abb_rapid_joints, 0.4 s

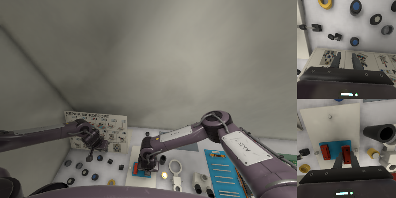R joints 65 3 -122 93 -58 -27 0, 258 21 69, 0 0 -100, 0 -100 0, 23. L joints 54 68 -99 104 -50 -22 119, 334 322 92, 0 0 -100, 1 100 0, 35. Torso joints 947. Base. Head 5 48. Camera 134 10 837, 67 6 -74, 9 -100 0
T_ROB_R: MoveAbsJ [64.7,2.7,-121.8,92.7,-58.1,-26.8,-0.2], vmax, fine, tool0;
T_ROB_R: g_MoveTo 22.8;
T_ROB_L: MoveAbsJ [54.2,67.6,-99.0,103.7,-50.3,-22.2,118.7], vmax, fine, tool0;
T_ROB_L: g_MoveTo 34.8;
Set_torso [947.2];
Set_base [0.0,0.0,0.0];
Set_head [5.0,47.6];

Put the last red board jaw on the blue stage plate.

T_ROB_R: MoveAbsJ [64.0,2.5,-122.2,91.6,-57.4,-27.0,-0.8], vmax, fine, tool0;
T_ROB_R: g_MoveTo 0.0;
T_ROB_L: MoveAbsJ [54.2,67.7,-99.0,103.7,-50.2,-22.2,118.7], vmax, fine, tool0;
Set_base [0.0,-0.1,0.0];
